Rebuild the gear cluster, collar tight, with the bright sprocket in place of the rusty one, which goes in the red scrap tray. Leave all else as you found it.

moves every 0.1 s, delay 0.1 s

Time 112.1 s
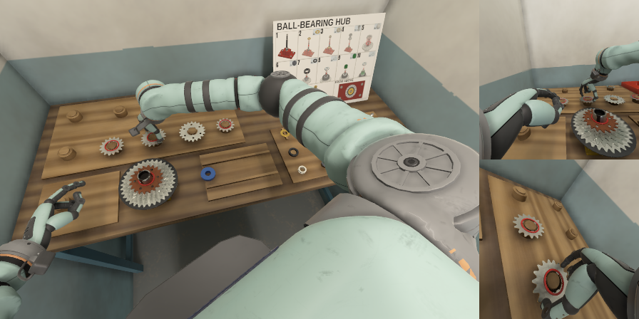C558 R438632355503599489430510571042t512504599i513578599m505538553e526572339 L427608288546571554561518423000t528435580i524408601m504466554e428618182

R501502499504500504500
hold
R500501500
hold
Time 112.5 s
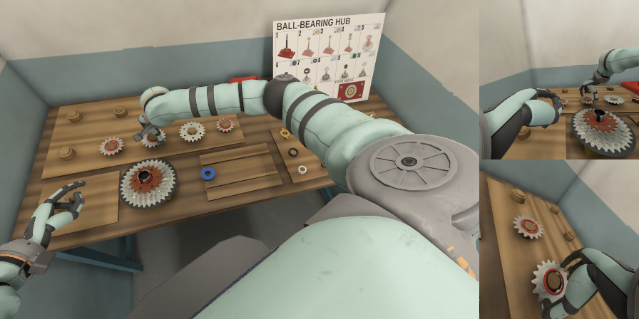C558 R438633355499600494430503571042t512504599i513578599m505538553e528574339 L427608288546571554561518423000t528435580i524408601m504466554e428618182

hold
R501500499
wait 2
Rt501507499i501489500
Rt500502500i500496500
Rt500499501i500501501
Rt500499502i500502502
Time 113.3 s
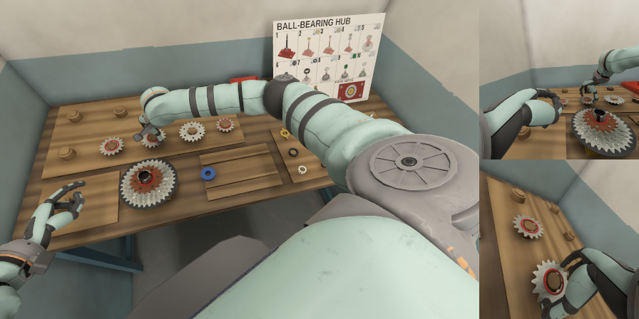C558 R438633356499600494430504571042t512504599i513578599m505538553e528574339 L427608288546571554561518423000t528435580i524408601m504466554e428618182

Rt500498503i500503503
Rt500496505i500502506m500500501
Rt501497504i500501505
Ri501502503
